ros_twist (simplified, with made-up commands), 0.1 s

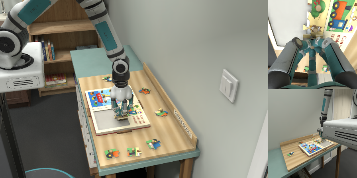R 487 -113 85, 0 1 -100, 67 -75 0, 6, tips 0 -10 146, 10 -4 146, 7 9 146, -7 9 146, -10 -3 146. Base. Camera 228 -1215 911, 24 82 -53, 96 -27 1

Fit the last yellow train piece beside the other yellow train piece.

twist: {linear: {x: 0.014, y: -0.063, z: -0.038}, angular: {x: 0.00, y: 0.00, z: 0.00}}
gripper: {position: 0.007}
thumb: {thumb_x: 0.000, thumb_y: 0.000, thumb_z: 0.000}
index: {index_x: 0.000, index_y: 0.000, index_z: 0.000}
middle: {middle_x: 0.000, middle_y: 0.000, middle_z: 0.000}
ring: {ring_x: 0.000, ring_y: 0.000, ring_z: 0.000}
little: {little_x: 0.000, little_y: 0.000, little_z: 0.000}
cmd_vel: {linear: {x: 0.000, y: 0.000}, angular: {z: 0.00}}
